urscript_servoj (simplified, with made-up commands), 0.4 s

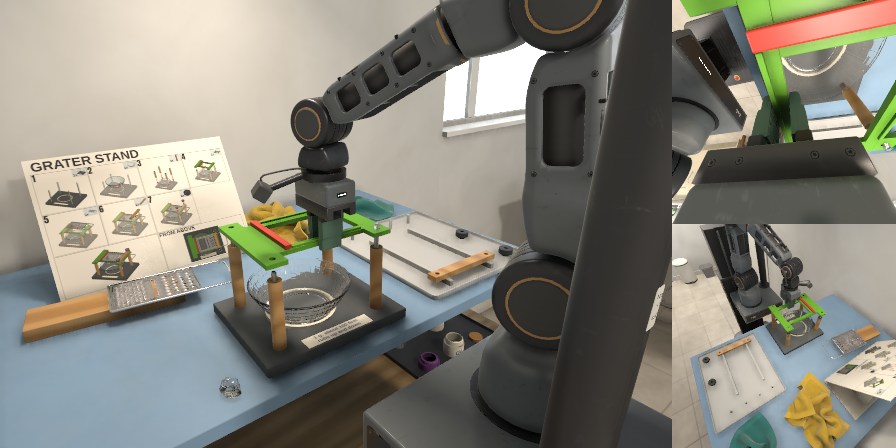R joints -19 -2 122 0 60 110, 379 108 1024, 0 0 -100, 100 -3 0, 16. Torso joints 472. Base. Camera -163 477 1305, 76 -54 -36, -59 -81 -2
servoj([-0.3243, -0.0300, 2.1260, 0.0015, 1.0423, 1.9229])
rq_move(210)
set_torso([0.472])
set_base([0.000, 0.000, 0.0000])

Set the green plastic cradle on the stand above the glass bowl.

servoj([-0.3234, -0.0176, 2.1432, 0.0017, 1.0083, 1.9220])
rq_move(254)
set_base([0.000, 0.000, 0.0003])
